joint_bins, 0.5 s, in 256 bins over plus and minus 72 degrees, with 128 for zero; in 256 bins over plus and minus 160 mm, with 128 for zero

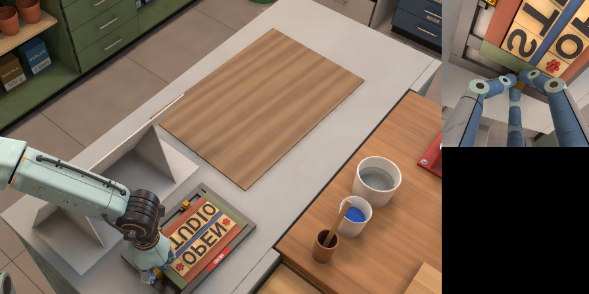R joints 103 64 58 9 59 34, -174 -658 38, -1 -3 -100, -78 -62 2, 8, tips 0 -7 146, 12 6 148, -14 7 148. Torso joints 279. Base. Camera -673 -724 1116, 61 -10 -79, -16 -99 1

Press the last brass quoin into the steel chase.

128 126 129 128 129 128 32 128 120 128 138 133 129 118 133 130 128 128 128 128
